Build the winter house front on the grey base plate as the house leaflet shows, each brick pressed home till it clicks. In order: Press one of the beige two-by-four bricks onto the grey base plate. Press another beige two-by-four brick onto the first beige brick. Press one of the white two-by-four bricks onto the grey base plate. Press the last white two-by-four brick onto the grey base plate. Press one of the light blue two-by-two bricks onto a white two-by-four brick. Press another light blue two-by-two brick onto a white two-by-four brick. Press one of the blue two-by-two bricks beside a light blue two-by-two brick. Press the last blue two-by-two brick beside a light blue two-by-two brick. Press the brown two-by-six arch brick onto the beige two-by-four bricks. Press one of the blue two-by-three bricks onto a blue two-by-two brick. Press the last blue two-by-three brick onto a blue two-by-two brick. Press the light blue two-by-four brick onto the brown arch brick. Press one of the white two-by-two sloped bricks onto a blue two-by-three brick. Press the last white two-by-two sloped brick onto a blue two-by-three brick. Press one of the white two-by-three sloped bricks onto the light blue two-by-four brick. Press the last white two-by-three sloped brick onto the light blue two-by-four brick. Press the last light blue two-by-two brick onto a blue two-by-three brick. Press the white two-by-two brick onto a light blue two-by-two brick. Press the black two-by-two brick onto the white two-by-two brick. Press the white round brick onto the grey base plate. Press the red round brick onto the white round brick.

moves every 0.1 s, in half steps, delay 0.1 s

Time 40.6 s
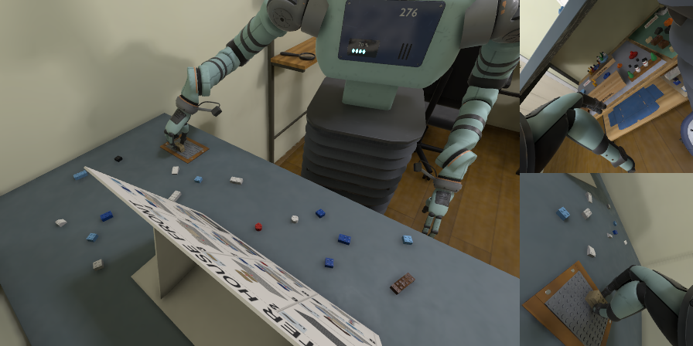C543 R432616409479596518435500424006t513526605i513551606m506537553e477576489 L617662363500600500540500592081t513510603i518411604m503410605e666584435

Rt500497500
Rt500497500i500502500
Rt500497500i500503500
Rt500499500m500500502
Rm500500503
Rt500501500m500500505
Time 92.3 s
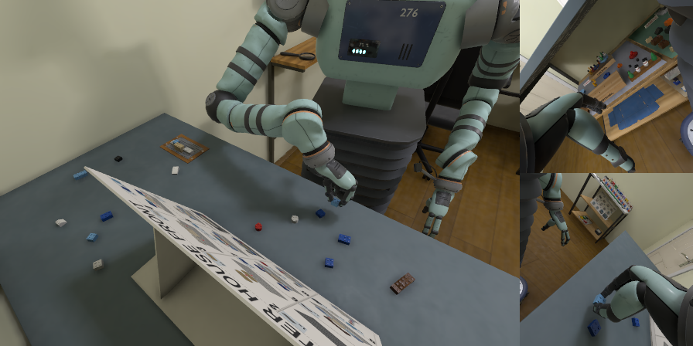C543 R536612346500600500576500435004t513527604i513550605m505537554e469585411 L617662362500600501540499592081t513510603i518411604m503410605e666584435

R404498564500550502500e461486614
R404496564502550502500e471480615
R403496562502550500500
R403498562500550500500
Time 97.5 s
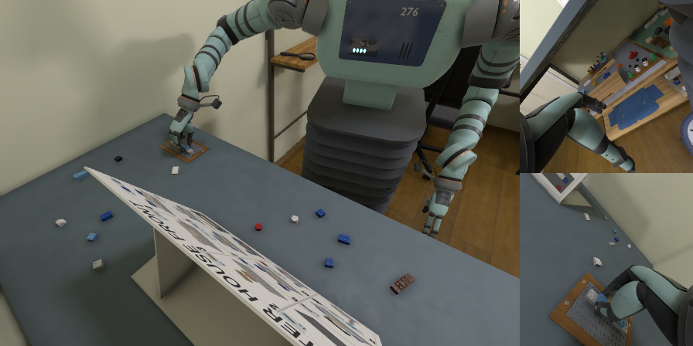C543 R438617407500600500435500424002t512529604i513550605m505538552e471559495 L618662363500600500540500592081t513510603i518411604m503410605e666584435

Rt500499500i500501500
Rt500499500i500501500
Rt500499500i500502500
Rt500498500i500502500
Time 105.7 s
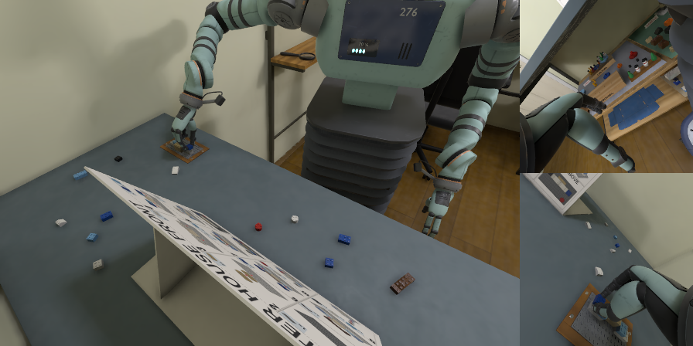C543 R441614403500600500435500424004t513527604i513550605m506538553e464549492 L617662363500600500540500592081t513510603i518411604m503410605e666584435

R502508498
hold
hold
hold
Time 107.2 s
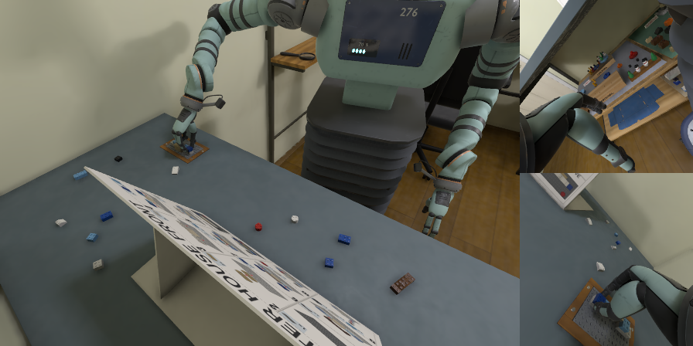C543 R441616405499600500435499424003t513529604i513552605m506538553e465550493 L617662363500600500540499592081t513510603i518411604m503410605e666584435

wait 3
R502500500t502520491i504476489
R499500496t504531483i507466480
R499502496t505533481i508464477
R502506498t505534480i507464477
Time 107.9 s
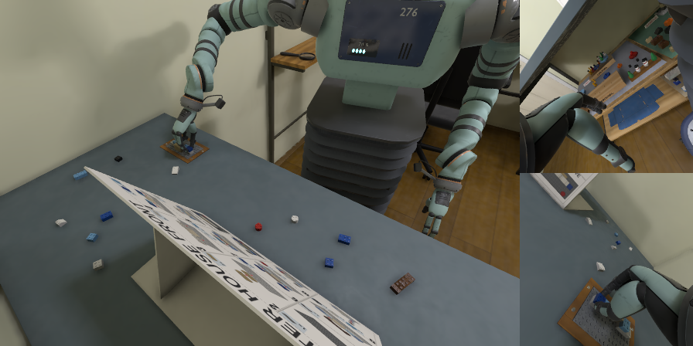C543 R441616405499600500435500424002t513529604i514551605m506538553e465550493 L617662363500600500540500592081t513510603i518411604m503410605e666584435

R500510498
R500512498m500500499
R500512500i508465478
R500514500
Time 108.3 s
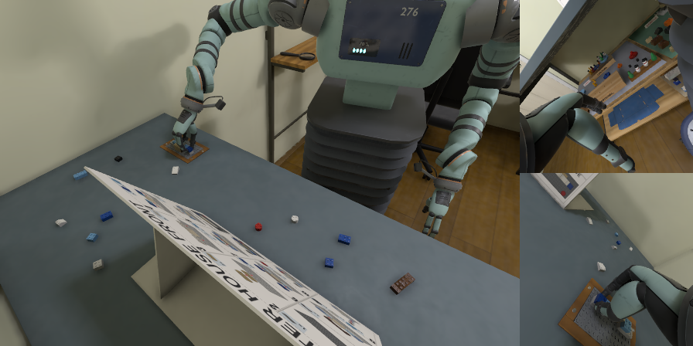C543 R441617404499600500435499424002t512529604i513550605m506538553e465551493 L618662363500600500540500592081t513510603i518411604m503410605e666584435

hold
hold
hold
R500504498
R500498498t504527487i506472486
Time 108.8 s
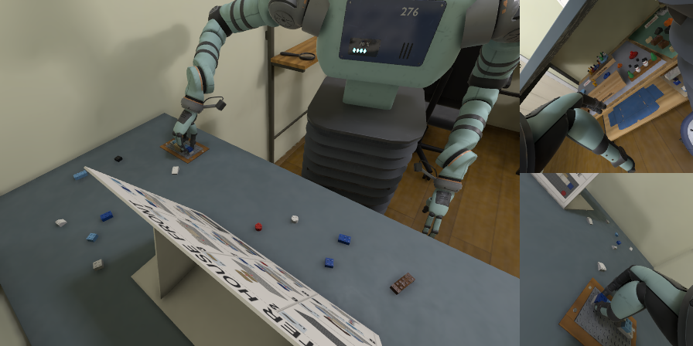C543 R441617404499600500435499424002t512529604i513550605m506538552e465552493 L618662363500600500540500592081t513510603i518411604m503410605e666584435

Rt501510497i502490497
R500500498t500499500i500501500
Ri500501500
Rt500499500i500502500
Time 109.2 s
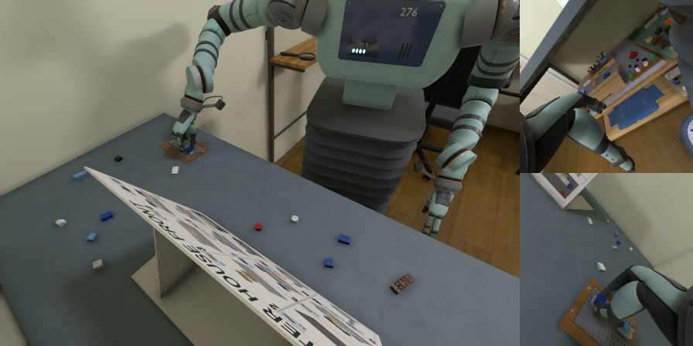C543 R441617404499600500435499424005t512527604i513552605m506538552e465551492 L617662363500600500540500592081t513510603i518411604m503410605e666584435

Rt500499500i500502500
Rt500498500i500503500
Rt500498499
R504494497t500497499
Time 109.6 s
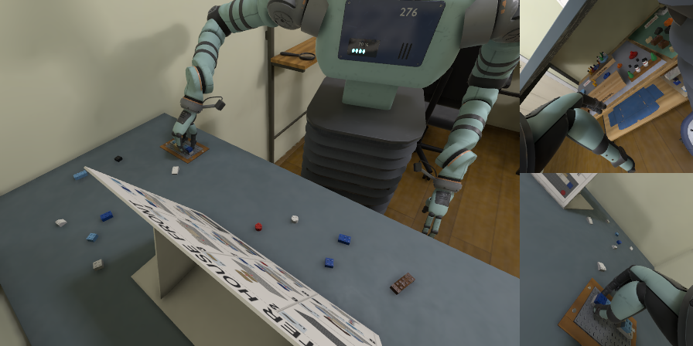C543 R441617404500600500435500424008t512525604i513555605m506538552e465551492 L617662363500600500540500592081t513510603i518411604m503410605e666584435

R509486493t501495500i500503500m500499504
R518478481500498500500m500500505
R532480465500496500500m499501506
R547486447500496500500m499500505
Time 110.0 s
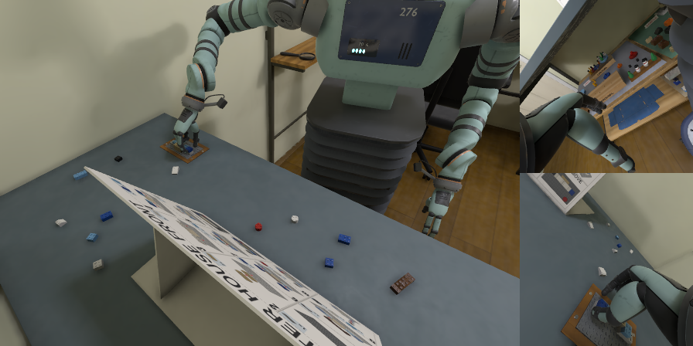C543 R443614402500600500436500423014t513521604i513558605m506537556e464551492 L617662363500600500540500592081t513510603i518411604m503410605e666584435

R563490431500494500500m500500502
R576492419500490498500m500500502
R583494410500488498500m500500502
R584494406500488500500
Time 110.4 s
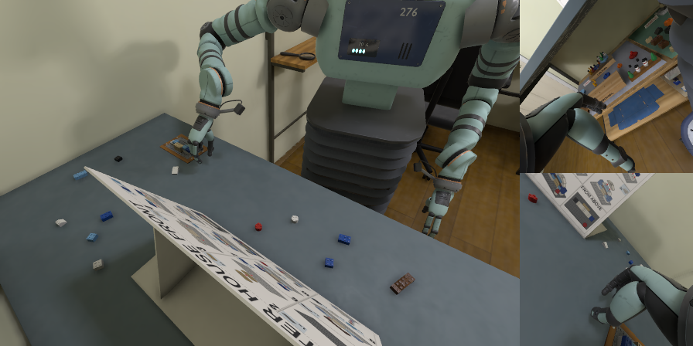C543 R458613386500600500440500420015t513520604i513558605m505537560e459560480 L617662363500600500540500592081t513510603i518411604m503410605e666584435

R588494405500488500500
R588494405500488498500m500500501
R586494406500486498500m500500501
R586494406500486500500
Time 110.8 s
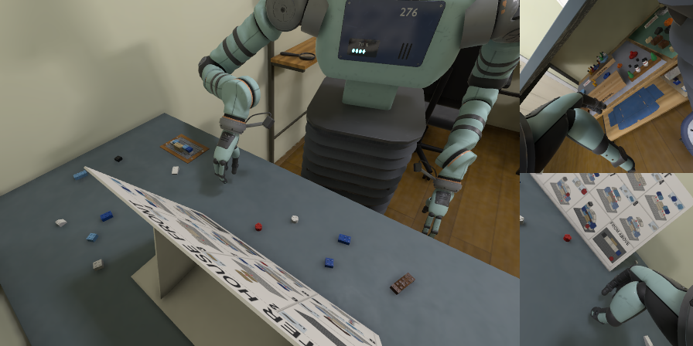C543 R478613366500600500448500415015t513520604i513558605m505537561e459578456 L617662363500600500540499592081t513510603i518411604m503410605e666584435

R588494405498486500500
R588492407498486498500
R586494408500488498500
R586494408500488498500e548512391
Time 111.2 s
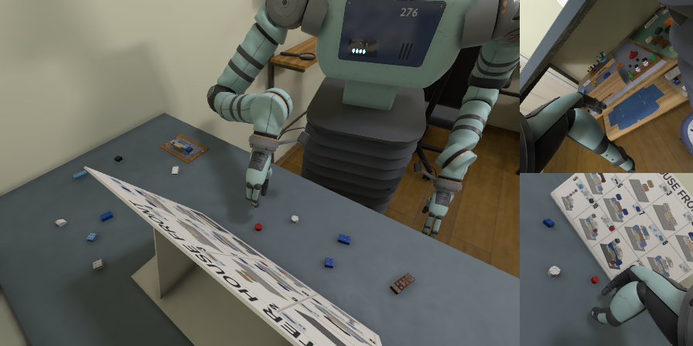C543 R497612345500600500457500410015t513520604i513558605m505537562e468590429 L617662362500600500540499592081t513510603i518411604m503410605e666584435

R585494410498488500500e549500397
R579494415498490500500e550494408
R570496424498492498500e548488421
R562496433498492498500e541484434
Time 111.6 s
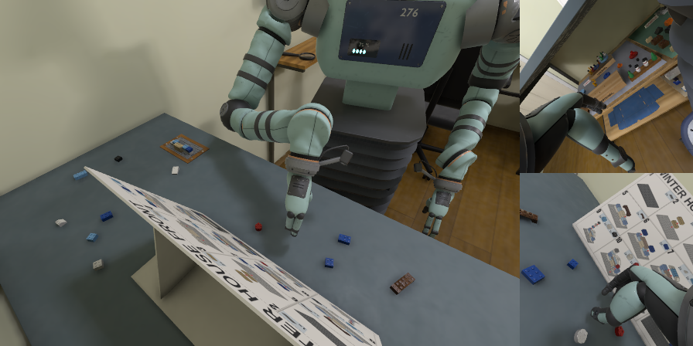C543 R516611325499600501465500406015t513520604i513558605m505537562e480590406 L617662362500600501540499592081t513510603i518411604m503410605e666584435

R551498445498494498500e535484447
R539500456498496498500
R524506470
R516508484
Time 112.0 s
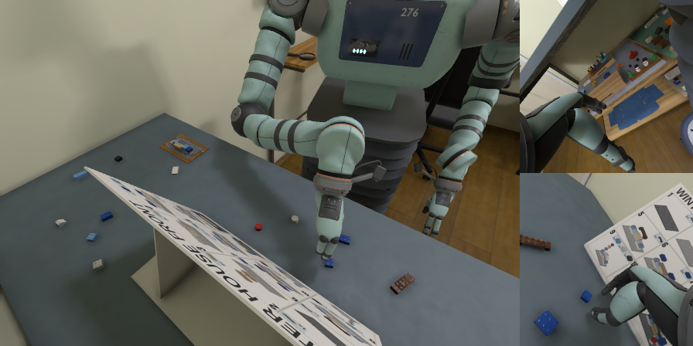C543 R527611314499600500469500405015t513520604i513558605m505537562e489587393 L617662362500600501540499592081t513510603i518411604m503410605e666584435

R505504493
R500500500
hold
hold
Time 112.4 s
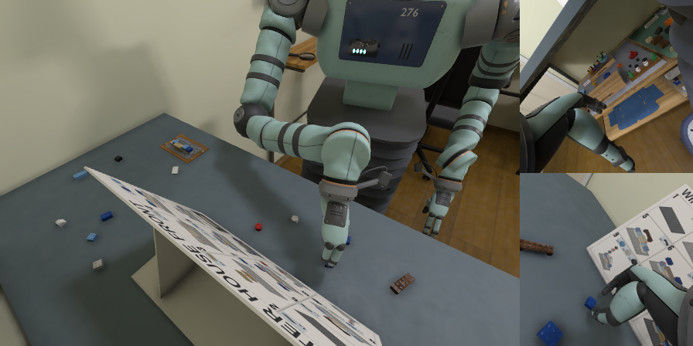C543 R529613312500600500469500405015t513520604i513558605m505537562e491586391 L617662362500600501540499592081t513510603i518411604m503410605e666584435

hold
R502508500500492500500
R503520495500486500500
R502522498
R498518500
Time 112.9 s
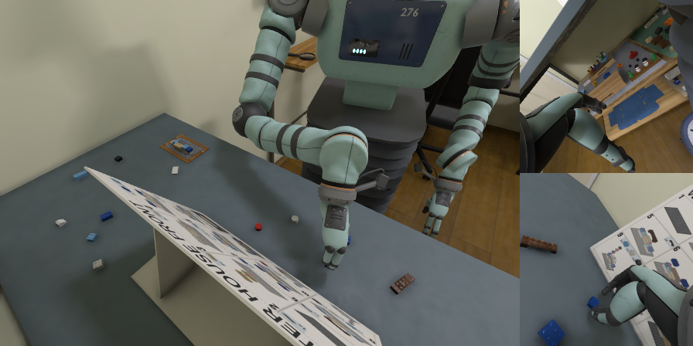C543 R529615312500600500474500403015t513520604i513558605m505537562e490586392 L617662362500600501540499592081t513510603i518411604m503410605e666584435

R498512502
R500508502
R500504502
hold
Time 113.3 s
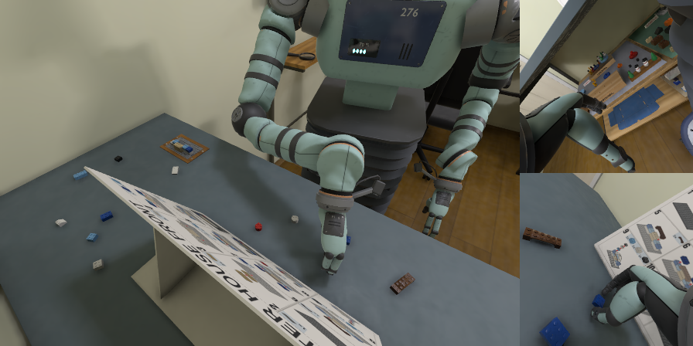C543 R529619311500600500475500403015t513520604i513558605m505537562e489587392 L617662362500600501540499592081t513510603i518411604m503410605e666584435

hold
Rt500501501i500497500
Rt500504501i500495500
hold
Rt500505500i500495500
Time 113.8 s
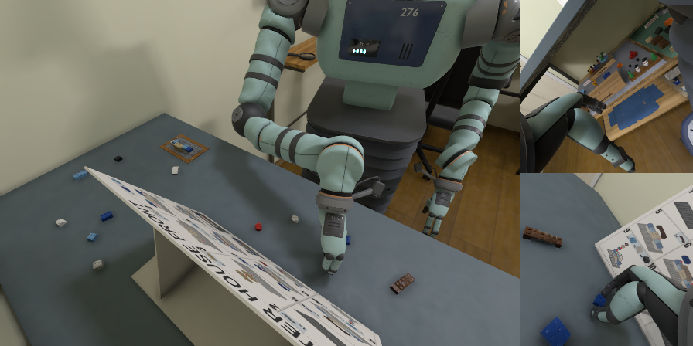C543 R529619311500600500475500403012t513522605i513555606m505537562e489587392 L617662362500600501540499592081t513510603i518411604m503410605e666584435

Rt500506500i500495500
Rt500506500i500495500
Rt500506500i501494500
R500498502t500505499i500496499
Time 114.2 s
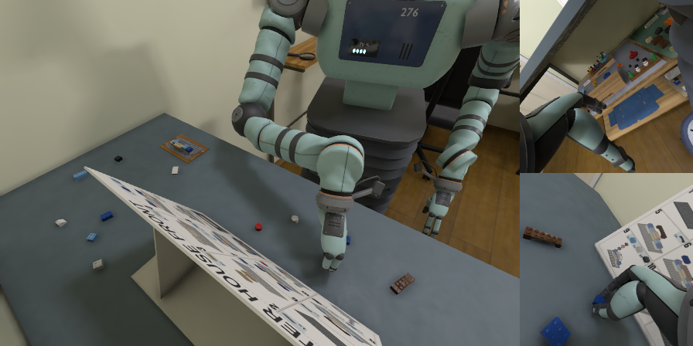C543 R529619311500600500475500403006t513525605i513551606m505537562e489587392 L617662362500600500540499592081t513510603i518411604m503410605e666584435

Rt500509497i501491497m500500498
Rt501514494i502487494m500500497
Rt501515494i502486494
Rt502517495i503486495m500500497
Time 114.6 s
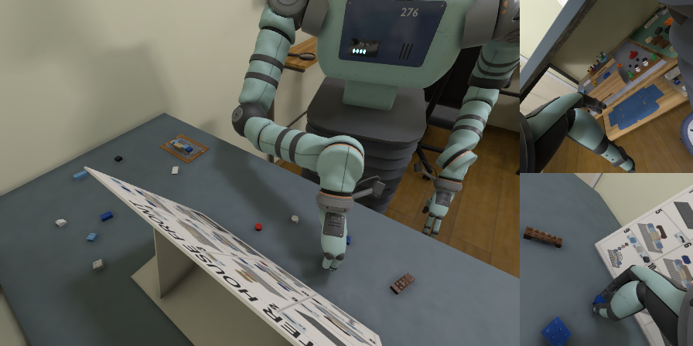C543 R529619311500600500475500403004t513526605i513550605m505537560e489587392 L617662362500600501540499592081t513510603i518411604m503410605e666584435

Rt502516495
Rm500500497
hold
R500496502
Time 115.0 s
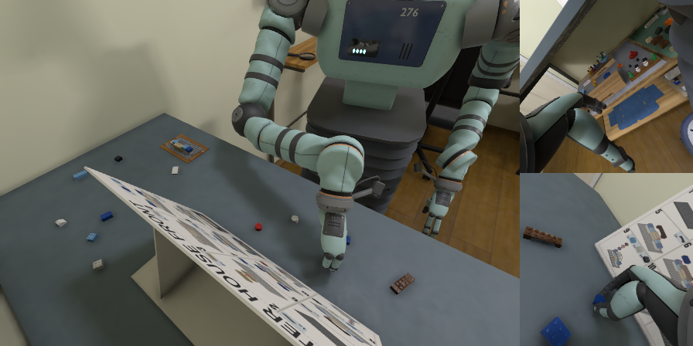C543 R529619311500600500475500403004t513527604i515550606m505537557e489587392 L617662362500600501540499592081t513510603i518411604m503410605e666584435

R500484502i501485494m500500498
R499466504
R491448511
R481440521500502500500m500500498e482492502
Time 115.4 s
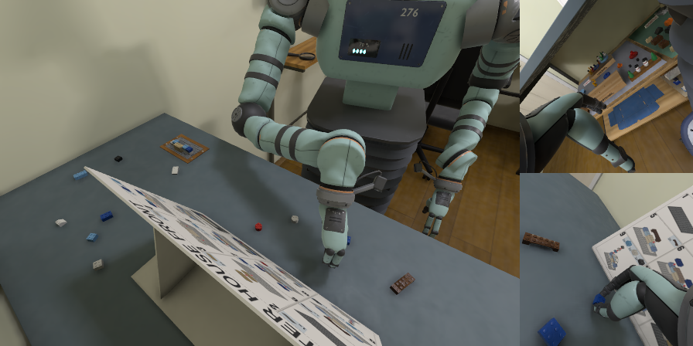C543 R529615312500600500475500403004t513527604i515550606m505537555e489586392 L617662362500600501540499592081t513510603i518411604m503410605e666584435

R460448544500504500500
R438462565500506500500
R422480581502510500500
R414492592502510500500
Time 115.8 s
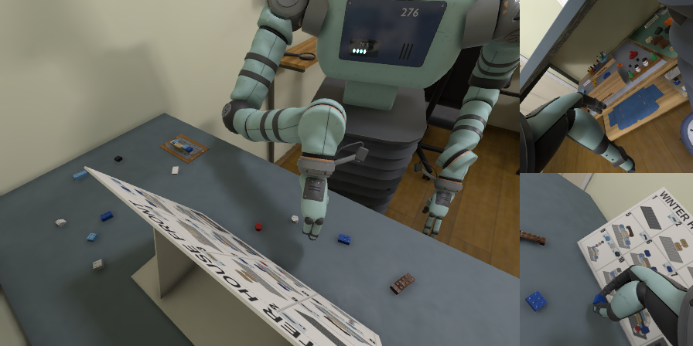C543 R518605322500600499471499404004t513527604i515550606m505537553e483587398 L617662362500600501540499592081t513510603i518411604m503410605e666584435

R410498595500510500500e439506599
R410500595500512502500t503515495m500501499e439494603
R412500595502512502500
R412498595502512500500
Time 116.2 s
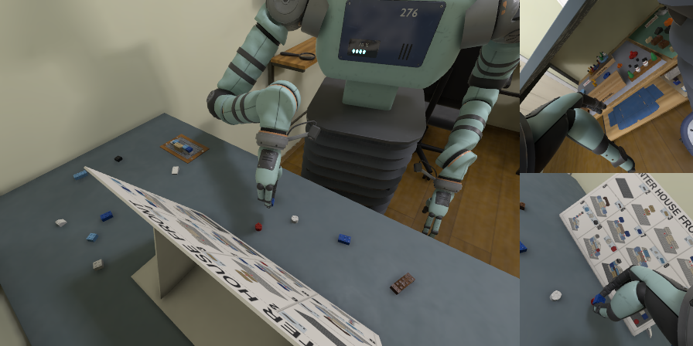C543 R498605342500600499463499407004t513527605i515550606m505538553e469589419 L617662362500600500540499592081t513510603i518411604m503410605e666584435

R412498595502514500500
R410498595502514500500
R412498593502512500500
R412498593500512502500
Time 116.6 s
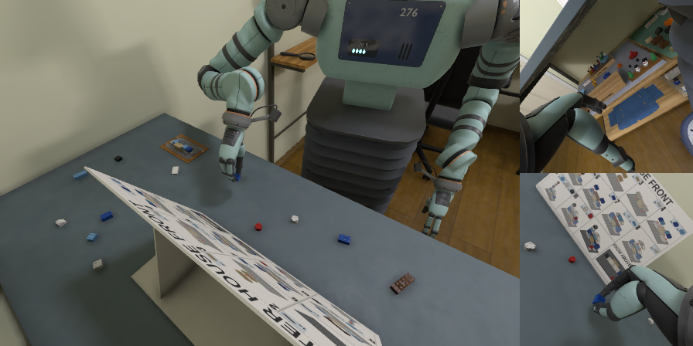C543 R478605362501600500455500411004t513527605i515550606m505538552e459581446 L617662362500600500540499592081t513510603i518411604m503410605e666584435

R412498593500514502500
R414498592502514502500
R414498592502512502500e526442605
R413498590500512502500
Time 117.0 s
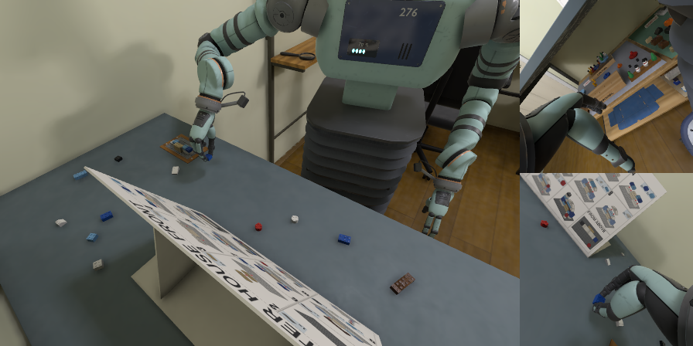C543 R458605382501600500446500416004t513527605i515550606m505538552e457566473 L617662363500600500540500592081t513510603i518411604m503410605e666584435

R413500590500512502500t504515495
R413500590500512502500
R420500583502510500500
R427500574502508500500
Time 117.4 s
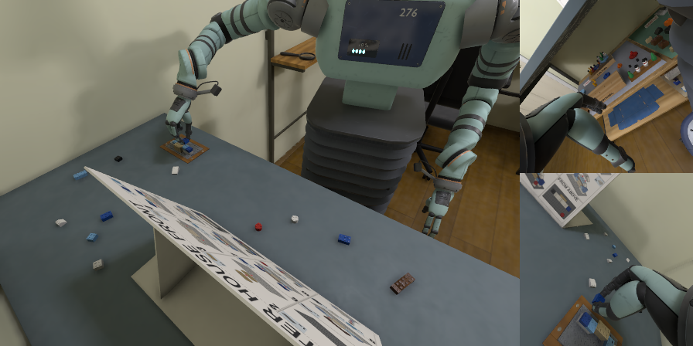C543 R439605402500600499440500420004t515527605i515550606m505538552e466556491 L617662363500600500540500592081t513510603i518411604m503410605e666584435

R438508563500508502500e528494527
R451520553500508502500e524508517
R467530537t500515495e517516508
R481538521
